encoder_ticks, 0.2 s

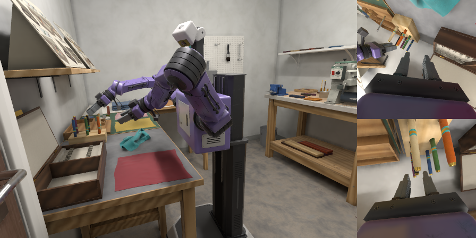R joints 143 62 48 115 -91 -50 61, 605 -239 161, 80 19 -57, -23 97 0, 34. L joints 145 35 65 141 -110 -61 139, 422 -14 160, 78 -45 -44, 32 89 -34, 36. Torso joints 575. Base. Camera 368 906 376, -22 -94 -26, -97 24 -5
3677,2751,2597,3358,1011,1477,2747,34,3698,2450,2792,3654,801,1359,3625,36,575,0,0,2048

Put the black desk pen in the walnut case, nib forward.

3632,2717,2590,3329,955,1526,2769,34,3698,2450,2793,3654,801,1359,3625,36,575,0,0,2048
